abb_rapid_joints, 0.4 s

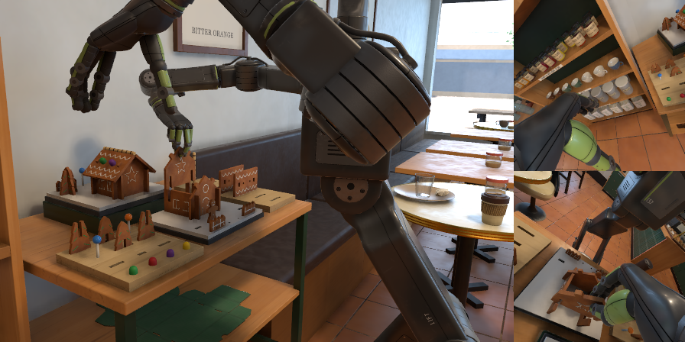R joints 94 33 -102 59 126 -108 -128, 491 -245 997, 1 0 -100, -91 41 -1, 4, tips 15 36 125, 24 53 126, 6 55 125, -10 43 56, -22 42 51. L joints 99 101 -56 127 98 -93 28, 306 400 1188, 0 0 -100, -100 0 0, 96, tips 15 12 123, 21 -106 124, 4 -106 125, -13 -107 122, -28 -104 102. Torso joints 447. Base. Camera 11 958 1236, 20 -95 -22, -98 -21 2
T_ROB_R: MoveAbsJ [94.2,33.2,-101.5,58.5,125.7,-107.8,-128.5], vmax, fine, tool0;
T_ROB_R: g_MoveTo 3.7;
T_ROB_R: Set_thumb [15.0,35.6,124.7];
T_ROB_R: Set_index [24.5,53.2,125.8];
T_ROB_R: Set_middle [6.4,55.3,125.5];
T_ROB_R: Set_ring [-10.0,42.8,55.8];
T_ROB_R: Set_little [-22.0,41.9,51.1];
T_ROB_L: MoveAbsJ [99.4,100.7,-55.8,127.0,98.2,-92.7,28.0], vmax, fine, tool0;
T_ROB_L: g_MoveTo 96.0;
T_ROB_L: Set_thumb [15.1,12.0,123.1];
T_ROB_L: Set_index [21.1,-105.7,124.2];
T_ROB_L: Set_middle [4.0,-106.2,125.3];
T_ROB_L: Set_ring [-12.5,-106.9,121.5];
T_ROB_L: Set_little [-28.1,-104.4,102.2];
Set_torso [447.4];
Set_base [0.0,0.0,0.0];

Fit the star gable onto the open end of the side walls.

T_ROB_R: MoveAbsJ [93.1,33.4,-101.4,58.7,125.2,-106.8,-128.5], vmax, fine, tool0;
T_ROB_R: g_MoveTo 0.0;
T_ROB_R: Set_thumb [18.0,45.6,121.7];
T_ROB_R: Set_index [22.8,47.1,123.7];
T_ROB_R: Set_middle [5.9,51.6,123.7];
T_ROB_R: Set_ring [-10.3,42.2,56.0];
T_ROB_R: Set_little [-21.5,41.6,51.1];
Set_base [-0.2,-0.1,0.0];
